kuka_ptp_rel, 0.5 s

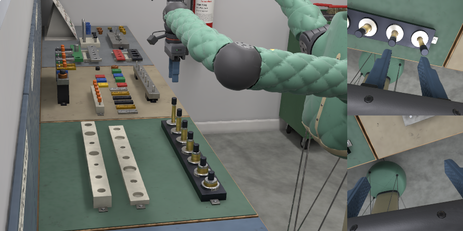R joints -19 124 27 117 -59 79 -142, 623 -401 305, 0 0 -100, 0 -100 0, 110. L joints 102 23 -88 108 -78 93 -90, 663 -75 220, 0 0 -100, 9 -100 0, 40. Torso joints 599. Base. Camera 922 1613 737, -15 -92 -36, -99 14 5

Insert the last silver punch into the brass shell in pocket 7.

END
